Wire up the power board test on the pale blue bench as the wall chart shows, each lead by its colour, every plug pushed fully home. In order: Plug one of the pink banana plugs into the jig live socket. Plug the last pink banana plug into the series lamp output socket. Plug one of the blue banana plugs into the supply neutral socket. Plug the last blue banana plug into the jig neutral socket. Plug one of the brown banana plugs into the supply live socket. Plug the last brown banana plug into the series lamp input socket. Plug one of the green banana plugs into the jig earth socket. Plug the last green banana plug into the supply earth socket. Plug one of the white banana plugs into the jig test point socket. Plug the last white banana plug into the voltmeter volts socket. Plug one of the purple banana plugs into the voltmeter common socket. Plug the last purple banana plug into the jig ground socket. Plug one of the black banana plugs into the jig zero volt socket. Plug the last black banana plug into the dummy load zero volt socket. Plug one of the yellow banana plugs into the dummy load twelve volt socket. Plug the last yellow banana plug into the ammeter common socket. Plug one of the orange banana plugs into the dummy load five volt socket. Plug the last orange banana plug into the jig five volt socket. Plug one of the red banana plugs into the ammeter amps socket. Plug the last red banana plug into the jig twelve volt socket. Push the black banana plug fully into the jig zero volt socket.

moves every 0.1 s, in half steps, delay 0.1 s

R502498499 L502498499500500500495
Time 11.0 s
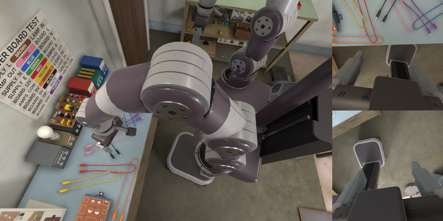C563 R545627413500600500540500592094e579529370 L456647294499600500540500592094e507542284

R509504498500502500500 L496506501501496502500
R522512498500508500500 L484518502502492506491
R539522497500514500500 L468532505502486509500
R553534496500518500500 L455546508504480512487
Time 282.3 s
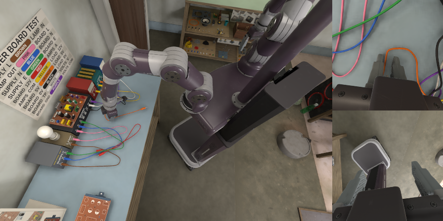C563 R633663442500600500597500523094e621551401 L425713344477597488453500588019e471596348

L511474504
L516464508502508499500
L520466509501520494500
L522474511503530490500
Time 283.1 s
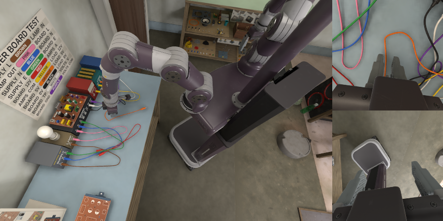C563 R633663442500600500597500523094e621551401 L431704347480598497482499598019e472584346

L515496506499534506500
L511496504497532505504
L511496504498528507500
L511496507501528507497
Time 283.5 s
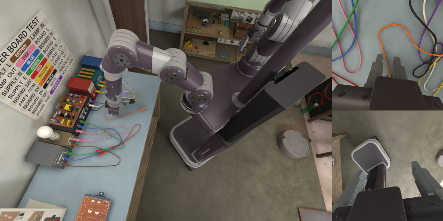C563 R633663442500600500597500523094e621551401 L433703349475597502507500600023e473582346

L512496508502530506500
L515496509504532505500
L516496508502534503500
L518498506501536502500
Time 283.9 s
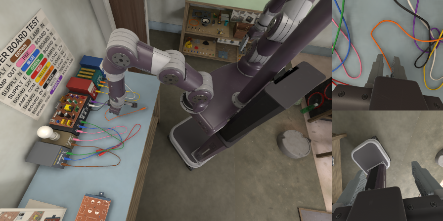C563 R633663442500600500597500523094e621551401 L436702350472596510530499595020e473581344

L518498506501536502500
L516496508502534499500
L515496509502534499500
L516498508504536499500
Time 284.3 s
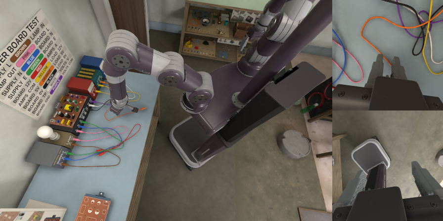C563 R633663442500600500597500523094e621551401 L439702352476595518555498584020e473580341

L517496509507536499500
L517496509506534501504
L516496508505534503500
L516496508505534506497
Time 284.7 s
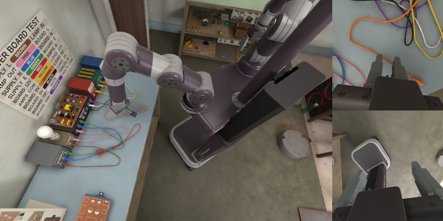C563 R633663442500600500597500523094e621551401 L442702354482595527575496566024e473580339

L516496508505534509500
L516496508503534510500
L516496508503534508500
L518496506502534503500
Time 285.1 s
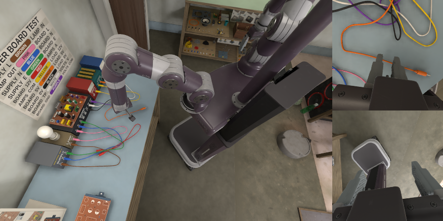C563 R633663442500600500597500523094e621551401 L446701356484592535591500541021e473580337

L518498506503536500500
L518498506503536500500
L518498506503534500500
L518498506503534500500
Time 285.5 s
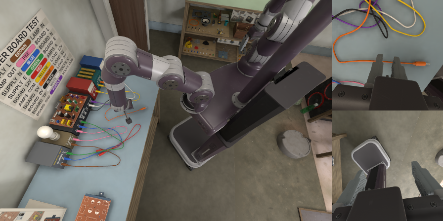C563 R633663442500600500597500523094e621551401 L450701357494592540599500514021e472581336

L518498506504536499500
L519498505504536499504
L519498505503534500500
L519498508503534500497
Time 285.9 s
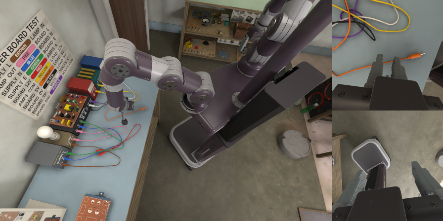C563 R633663442500600500597500523094e621551401 L454701358505591542599500487025e472582335

L519498508503536500500
L519498505502536499500
L519500505503534498500
L519500505505534496500
